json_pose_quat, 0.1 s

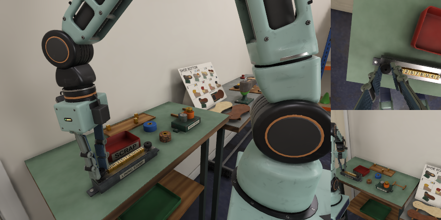R 411 105 64, 0 0 -100, 20 -98 0, 25. Base. Camera 92 330 343, 44 -82 -36, -89 -45 -5
{"arm": {"position": [0.411, 0.105, 0.064], "rotation": [0.001, 0.995, 0.102, -0.001], "gripper": 0.025}, "base": [0.000, 0.000, 0.000]}

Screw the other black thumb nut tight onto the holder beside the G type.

{"arm": {"position": [0.412, 0.105, 0.064], "rotation": [0.002, 0.988, -0.154, 0.000], "gripper": 0.000}}
